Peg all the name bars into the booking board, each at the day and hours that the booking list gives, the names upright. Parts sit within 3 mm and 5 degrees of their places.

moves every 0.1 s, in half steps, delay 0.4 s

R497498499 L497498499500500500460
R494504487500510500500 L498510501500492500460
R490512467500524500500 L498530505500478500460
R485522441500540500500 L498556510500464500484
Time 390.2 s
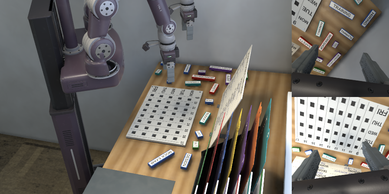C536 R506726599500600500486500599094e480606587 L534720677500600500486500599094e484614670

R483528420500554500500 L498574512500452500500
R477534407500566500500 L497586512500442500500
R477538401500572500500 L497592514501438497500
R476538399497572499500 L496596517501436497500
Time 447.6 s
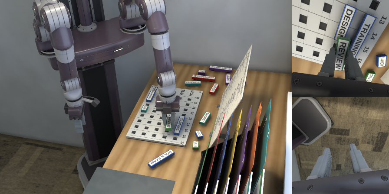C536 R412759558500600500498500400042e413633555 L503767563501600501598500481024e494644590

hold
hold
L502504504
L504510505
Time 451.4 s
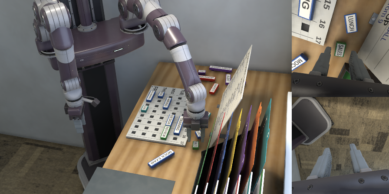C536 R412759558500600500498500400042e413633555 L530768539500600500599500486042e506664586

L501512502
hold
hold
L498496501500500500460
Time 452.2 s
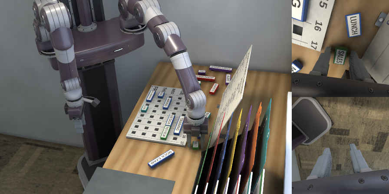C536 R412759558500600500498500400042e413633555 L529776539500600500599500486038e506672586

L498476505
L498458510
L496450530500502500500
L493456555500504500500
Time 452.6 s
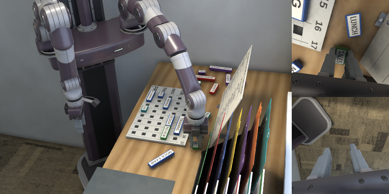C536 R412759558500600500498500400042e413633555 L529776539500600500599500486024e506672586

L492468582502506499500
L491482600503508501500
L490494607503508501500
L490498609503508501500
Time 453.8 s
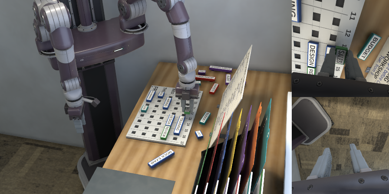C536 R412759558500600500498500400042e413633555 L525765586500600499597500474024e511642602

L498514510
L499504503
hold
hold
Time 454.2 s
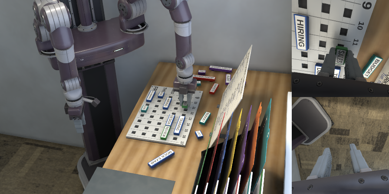C536 R412759558500600500498500400042e413633555 L524769599500600500596500470024e516642607

hold
hold
L498498501
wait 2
Re500498500 L498506501500502500500e495510504
L501512502e496516502
Re502500499 L501514502e499518503
L500512500e500516500
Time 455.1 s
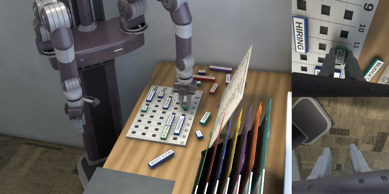C536 R412759558500600500498500400042e413633555 L524770599500600500596500471024e516644607

Re502502499 L498512501e498516501
L498512501
L498514501
hold
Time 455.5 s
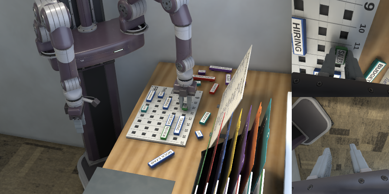C536 R412759558500600500498500400042e413633555 L524773599500600501595500470024e516646608

hold
L498498501
hold
hold
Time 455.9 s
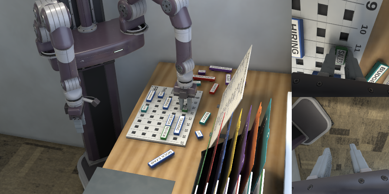C536 R412759558500600500498500400042e413633555 L524775599500600500595500470024e516649608

hold
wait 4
L498498501500500500511
hold
hold
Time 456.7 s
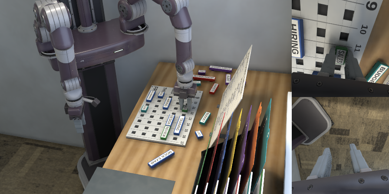C536 R412759558500600500498500400042e413633555 L524775599500600501595500470024e516649608

hold
hold
L501486502
L502466504
L514458513500502500500
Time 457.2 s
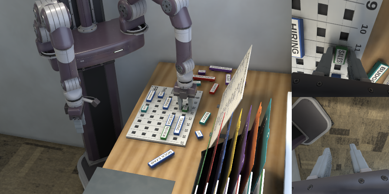C536 R412759558500600500498500400042e413633555 L524775599500600501595500470035e516649608

L534464529500504500507
L555478550500506500500
L566490572500508500500
L570498585500510500500
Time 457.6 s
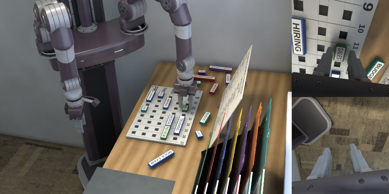C536 R412759558500600500498500400042e413633555 L525771600500600500595500469035e515646609

L567500593500512500500
L563498595500510500500
L565498594501510497500
L566498591501510497500
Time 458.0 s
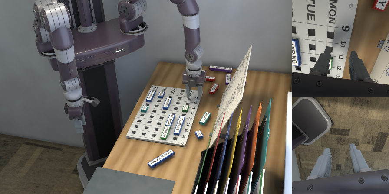C536 R412759558500600500498500400042e413633555 L537767611500600500594500465042e522641618

L571500589502510499500
L582498578502512499500
L590498566502512499500
L598498540502510499500
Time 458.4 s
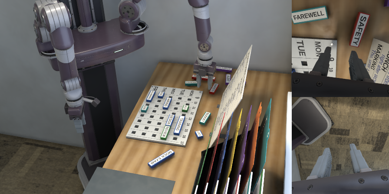C536 R412759558500600500498500400042e413633555 L551767631500600499590500457042e532642635

L606498513502510499500
L601498487501510497500
L590500467501510497500
L568502462501508497500
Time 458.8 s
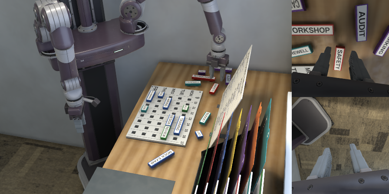C536 R412759558500600500498500400042e413633555 L569767646499600499587500450042e539645648

L545506468501506497500
L524506481
L509502492
hold
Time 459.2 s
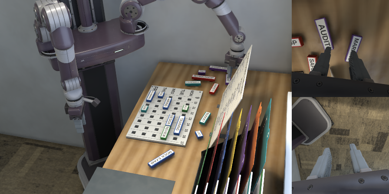C536 R412759558500600500498500400042e413633555 L589767643499600500583501444042e544655648

hold
L498502501
L499520503
L501538506
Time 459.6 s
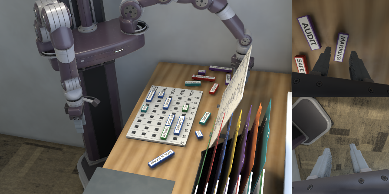C536 R412759558500600500498500400042e413633555 L594768639499600500582501442042e546660645

L498538505
L497524503499502498500
L498510501
hold
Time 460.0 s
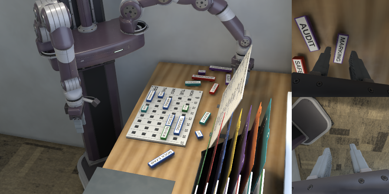C536 R412759558500600500498500400042e413633555 L594771639500600500582500442042e546662645

hold
L496498502500500500460
L498498501500500500460
L498498501500500500472
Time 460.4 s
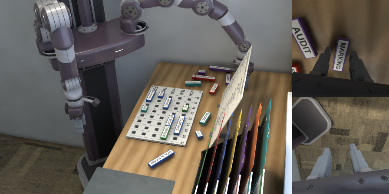C536 R412759558500600500498500400042e413633555 L594776640500600500581500442042e547668646

hold
L496494502
L494476502
L490456507
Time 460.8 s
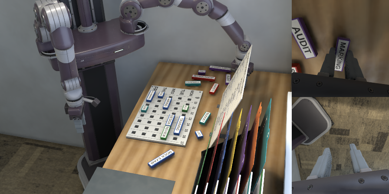C536 R412759558500600500498500400042e413633555 L594776640500600500581500442024e547668646

L473448518500498500500
L449454529500496500500
L420468532501494502500
L400482526501494502500
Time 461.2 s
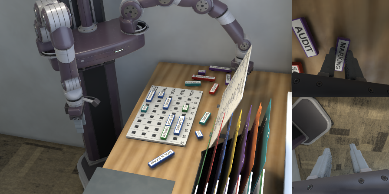C536 R412759558500600500498500400042e413633555 L594773640500600500581500442024e547666646

L389492506501494502500
L387496486499492503500
L391498464499492503500
L396500451501494502500
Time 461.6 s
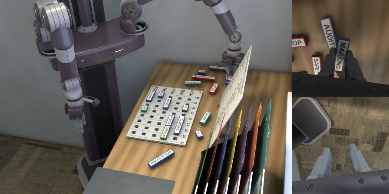C536 R412759558500600500498500400042e413633555 L582766645501600500583499444024e543652648

L400500441501494502500
L403498433498494501500
L408498429498494501500
Re502500499 L414498426498492501500e445496434
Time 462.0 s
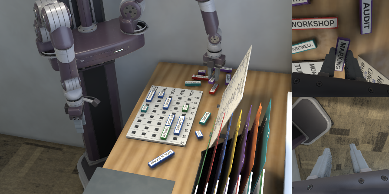C536 R412759558500600500498500400042e413633555 L559765641501600500586499449024e536643646

Re503500497 L416500423501492502500e431502436
Re503500497 L418498420501494502500e424502439
Re503500497 L419496419500494500500e424502441
L419498418498494501500
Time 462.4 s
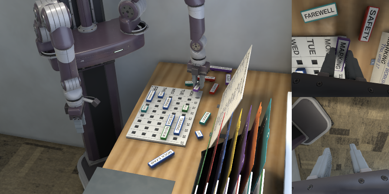C536 R412759558500600500498500400042e413633555 L540765627501600500588500453024e529639633

L420500417498492501500
L419500418498492501500
Re502500499 L420498417500494500500e428506449
L419498418500494500500
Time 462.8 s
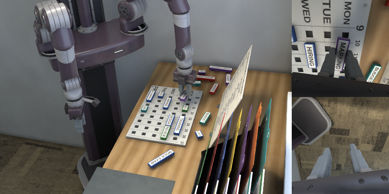C536 R412759558500600500498500400042e413633555 L523765610501600501591500458024e514639620

L417498418498494501500
L416500421497494503500
L414498422497492503500
L414500426499492503500
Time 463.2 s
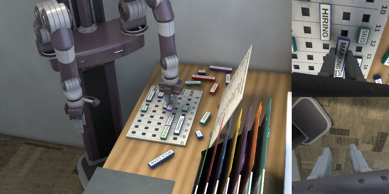C536 R412759558500600500498500400042e413633554 L507765592501600501593499462024e500640607

L424506439499494503500
L438516457498496501500
L460522474498498501500
L479524487
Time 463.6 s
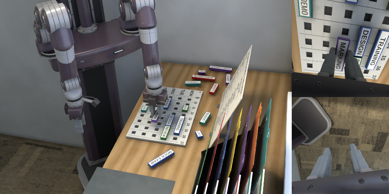C536 R412759558500600500498500400042e413633554 L487765574501600500595499468024e482642597

L493514494
L497504499
hold
hold
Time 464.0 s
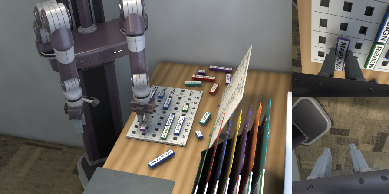C536 R412759558500600500498500400042e413633554 L478769567501600500595499469024e476646594

L500506500
L500514500500498500500
L500516500
L501512502
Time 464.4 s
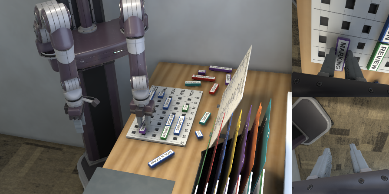C536 R412759558500600500498500400042e413633554 L477770567500600500595500470024e475648593

L501510502
L499514503
L498512501
hold
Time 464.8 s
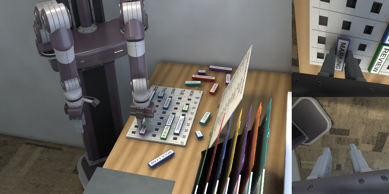C536 R412759558500600500498500400042e413633554 L477773566500600500596500470024e475651592

hold
L499498503
hold
hold
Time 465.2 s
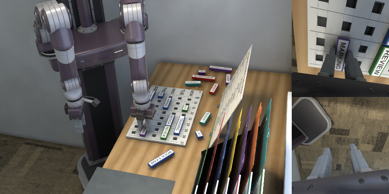C536 R412759558500600500498500400042e413633554 L477775567500600500595500470024e475652591

hold
hold
hold
hold
hold
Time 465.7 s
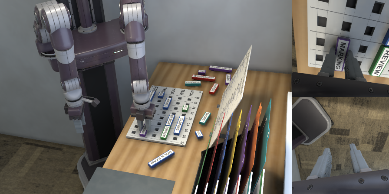C536 R412759558500600500498500400042e413633554 L477775567500600500595500470024e475652591

L499498503500500500511
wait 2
L502486499
L502468495
L506460480500506500500
L515464459500516500507
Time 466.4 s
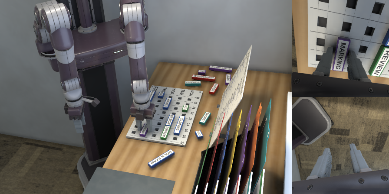C536 R412759558500600500498500400042e413633554 L477775567501600500595499470035e475652591

L527476432500528500500
L535490411500538500500
L540498396500542500500
L541498393500542500500
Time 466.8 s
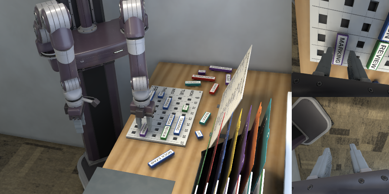C536 R412759558500600500498500400042e413633554 L478770565501600500595499469035e475648592

L537498399500540500500
L535500409497540499500
L527504427497534499500
L521506447497526499500
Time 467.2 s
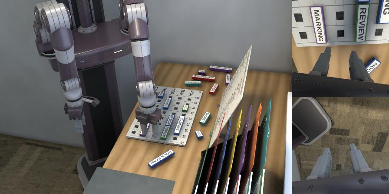C536 R412759558500600500498500400042e413633554 L486767544500600501582500443042e481656585

L513506470497514499500
L506504489497506499500
hold
L498498501
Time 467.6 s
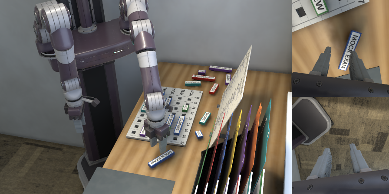C536 R412759558500600500498500400042e413633554 L492767527500600501566501424042e483666581

hold
L501512502
L502532504
L502538504
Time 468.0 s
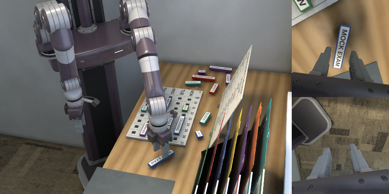C536 R412759558500600500498500400042e413633554 L494768523500600500560500420042e484672580

L501530502
L501516502
L499506503
hold
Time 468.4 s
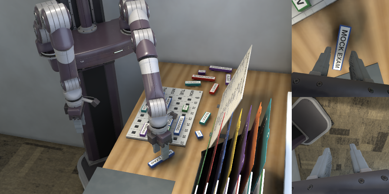C536 R412759558500600500498500400042e413633554 L494771523500600500560500420042e484675580

L499498503500500500460
L501496502500500500460
L501498502500500500469
hold
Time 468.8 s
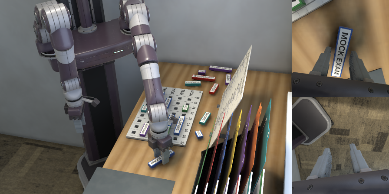C536 R412759558500600500498500400042e413633554 L494776523500600500560500420042e484679580

hold
L500484504
L499464507
L496452521500496500500
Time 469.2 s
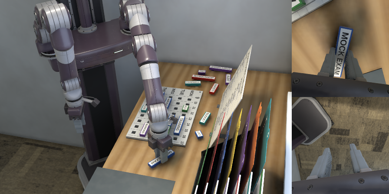C536 R412759558500600500498500400042e413633554 L494776523500600500560500420024e484679580

L493452544500490500500
L491462569501482502500
L489476590501476502500
L487488601503474501500
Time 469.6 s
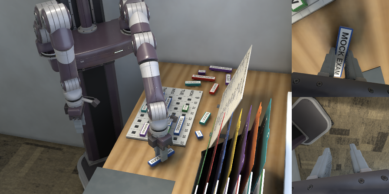C536 R412759558500600500498500400042e413633554 L494773523500600500560500420024e484675580

L486494604503474501500
L485498602503474501500
L485500602502474499500
L486498604502472499500
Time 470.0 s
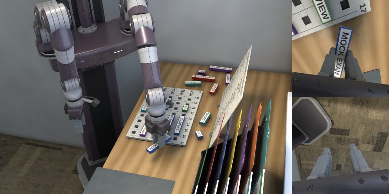C536 R412759558500600500498500400042e413633554 L492766536500600499569499428024e483658584

L486498604503472501500
L485498602503474501500
L487500601500474500500
L488504592500476500500
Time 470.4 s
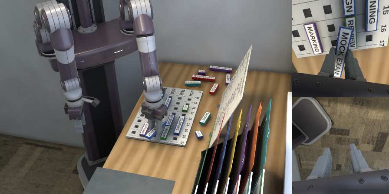C536 R412759558500600500498500400042e413633554 L489765557500600499582499442024e483647592

L490512576503480501500
Re502500499 L494520553503486501500e500516515
Re504500498 L497524529500492500500e498524516
L497518512e499520507
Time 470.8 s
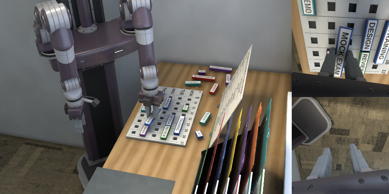C536 R412759558500600500498500400042e413633554 L486765578500600499591499460024e482641599

L498506505e498508501
Le500502500
hold
hold
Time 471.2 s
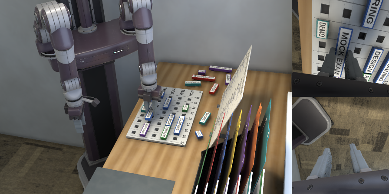C536 R412759558500600500498500400042e413633554 L485769590500600500595500470024e482643602

L500504500
Re502500499 L499510498e499514503
Re504500498 L499514498e498518505
L501514502e499516503
Re502500499 L501512502e500514504
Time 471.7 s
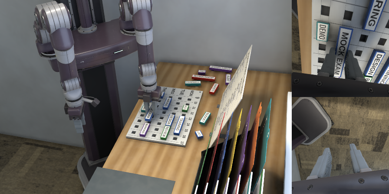C536 R412759558500600500498500400042e413633554 L485770591500600500595500470024e482644602

Re504500498 L500512500e499514507
L498508501
hold
hold
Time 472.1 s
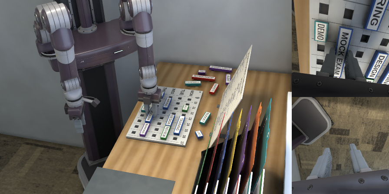C536 R412759558500600500498500400042e413633554 L485773590500600500595500470024e482647603

L500498500
hold
hold
hold
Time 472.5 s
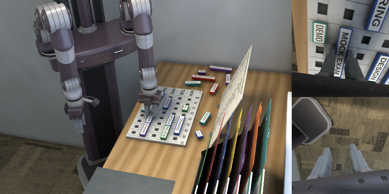C536 R412759558500600500498500400042e413633553 L485775590500600500595500470024e482649604

hold
L498498501500500500511
hold
L499500503
hold
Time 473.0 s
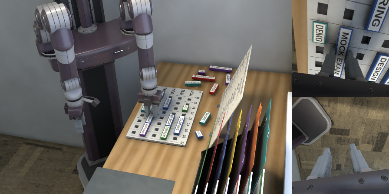C536 R412759558500600500498500400042e413633554 L485775590500600500595500470024e482649604

L502490504
L502470506
L510458513498494501500
L523462529500484500500
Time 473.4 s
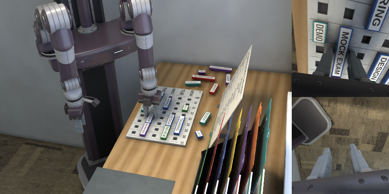C536 R412759558500600500498500400042e413633554 L485775590500600500595500470035e482649604

L542474547500472500507e532476534
L558488564500462500500e546488546
L568498577500454500500e556496550
L572500580502452499500e562498547
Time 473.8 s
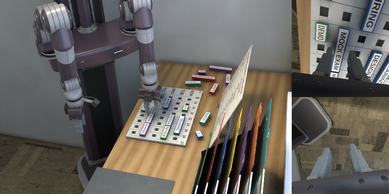C536 R412759558500600500498500400042e413633554 L487769592500600499596500473035e482644606

L572500580502452499500e563498549
L570500581502452499500e563500551
L570500581500452500500e559500560
L572498580500452500500e554502568
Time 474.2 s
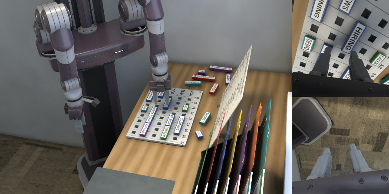C536 R412759558500600500498500400042e413633554 L499767605500600499600500501042e491641615

L573498577500452500500e546504572
L571498578500452500500e541502569
Re503500501 L572498580500452500500e536506567
L573498582502452499500
